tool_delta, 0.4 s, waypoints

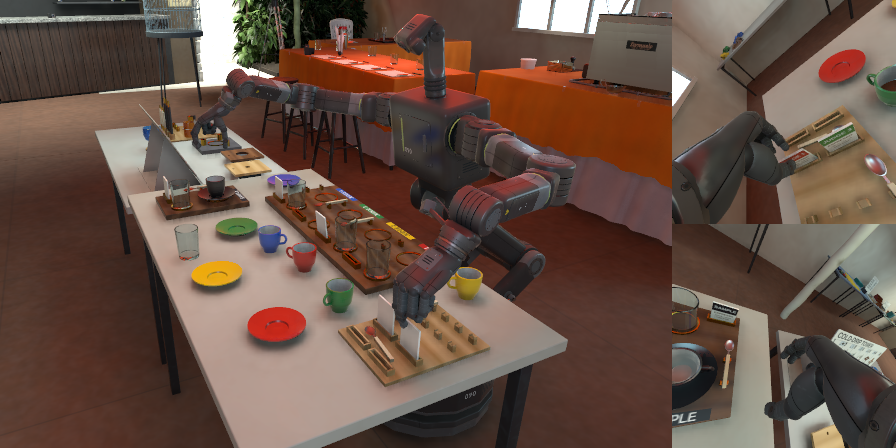R -401 468 1689, 0 100 0, -100 0 2, 72, tips 15 3 124, 24 90 125, 6 90 125, -10 40 66, -21 39 59. L 140 534 795, -3 100 -2, 86 4 51, 7, tips 15 -30 124, 15 -62 126, 7 -44 74, -10 -40 66, -21 -39 60. Base. Camera 622, 1 40 91, 100 -1 0

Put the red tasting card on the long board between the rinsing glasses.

R500500500500500500499t500500500i500500500m500499500r500501500l501500500 L499501514500500500493t500493500i502512499m500500500r500500499l500500500 B500500500
